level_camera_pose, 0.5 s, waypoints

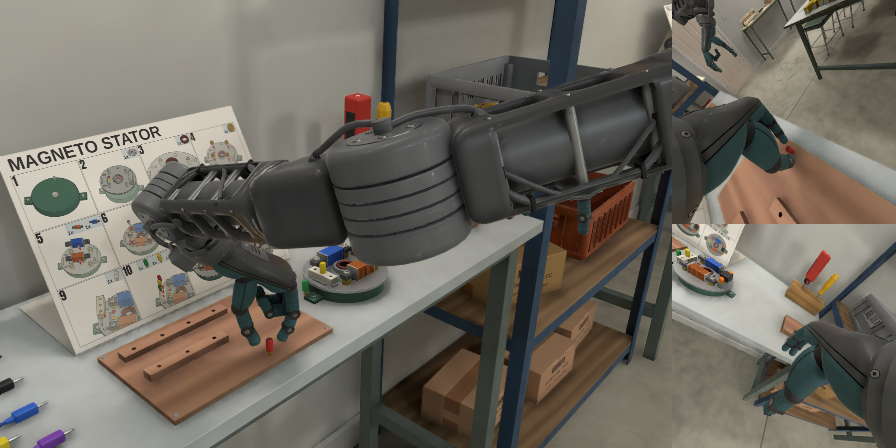R 360 421 969, 0 100 0, -64 0 77, 86, tips 15 -4 125, 24 97 125, 6 98 125, -10 40 66. L -86 487 724, 0 100 0, -96 0 -27, 11, tips 15 -28 124, 15 -65 125, 6 -43 74, -10 -40 66. Base. Camera 529, 0 41 91, 100 -1 0
R590605492500600500436500577086t500500500i500500500m500500500r500500500 L479622431500600500404500473011t500500500i500500500m500500500r500500500 B500500500

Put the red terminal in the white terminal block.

Ri501500500 L479624431500600500404500473009t500497500i500503500
